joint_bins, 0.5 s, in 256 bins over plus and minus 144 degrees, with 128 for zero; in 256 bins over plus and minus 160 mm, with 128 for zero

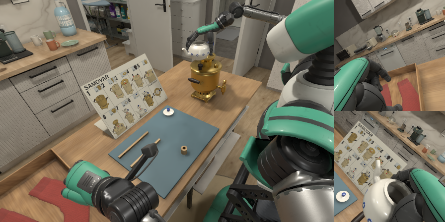R joints 122 80 -97 114 98 -56 17, 502 -257 331, 13 22 -97, 91 35 21, 96, tips 15 -12 123, 21 103 125, 4 104 126, -12 100 122, -28 98 105. L joints 107 125 -93 132 70 -36 34, 413 455 280, 49 -10 -86, -85 -25 -46, 32, tips 16 -14 124, 15 -79 126, 6 -44 74, -10 -40 66, -21 -39 60. Torso joints 269. Base. Camera 95 520 699, 48 -59 -65, -80 -59 -6

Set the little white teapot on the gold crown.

123 128 131 110 149 118 92 227 128 128 128 128 128 128 128 127 128 128 128 128 128 128 128 128 128 128 128 128 128 128 86 128 128 128 128 128 128 128 128 128 128 128 128 128 128 128 128 128 128 128
